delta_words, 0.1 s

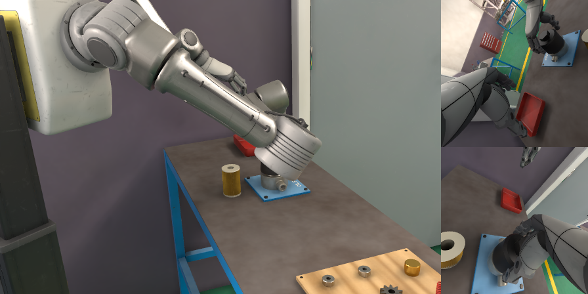R 119 516 1278, -1 100 -1, 18 1 98, 89, tips 10 -1 133, 25 104 136, 7 104 136, -11 104 132. L -8 392 1507, 10 93 37, -96 0 27, 94, tips 10 4 134, 25 -106 136, 6 -107 135, -11 -107 131. Base. Camera 624, -2 35 94, 100 6 0

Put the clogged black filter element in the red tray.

R right 1 away 4 cw 28 tipright 1 open 1t500500500m500500500r500500500 L right 0t500500500i500500500m500500500r500499500 B500500500
